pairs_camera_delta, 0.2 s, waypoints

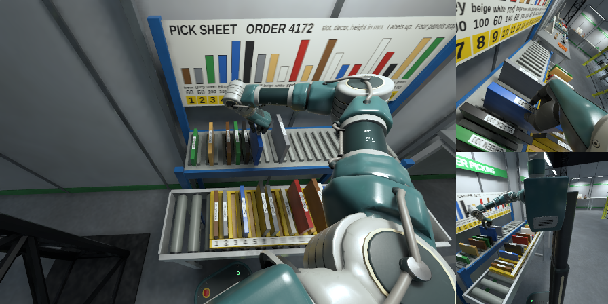R 127 -94 711, -1 53 85, 100 -3 3, 4, tips 15 33 124, 16 59 125, 7 44 67, -9 40 59, -21 40 54. Base. Head -26 52. Camera 1577, 0 -61 -79

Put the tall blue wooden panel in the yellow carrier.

position x=+4 y=+79 z=-69 rotation rx=+0.4 ry=+0.0 rz=+0.1 grip=-4 thumb thumb_x=+5 thumb_y=+38 thumb_z=-20 index index_x=+8 index_y=-36 index_z=-22 middle middle_x=+0 middle_y=+0 middle_z=-3 ring ring_x=-1 ring_y=+1 ring_z=-2 little little_x=+0 little_y=+0 little_z=-2 | base forward=+0 left=-1 turn_left=+0.0 | head pan=+0.2 tilt=-0.1
